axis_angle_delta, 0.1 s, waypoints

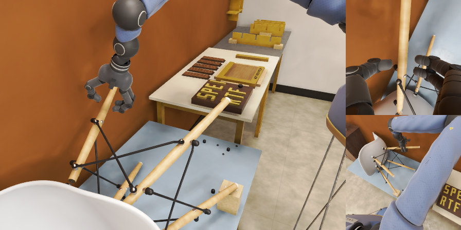R 871 -341 422, 37 -28 -89, -91 9 -40, 46, tips 0 -35 159, 15 34 160, -15 34 160. Base. Camera 686 528 889, -5 -86 -51, -100 6 0

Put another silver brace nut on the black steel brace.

position: 1.6 -1.0 -3.3; rotation: 0.80 -0.60 -0.05 0.5; thumb: 0.0 0.0 0.0; index: 0.0 -0.1 0.0; middle: 0.0 -0.1 0.0
base: 0.0 0.0 0.0
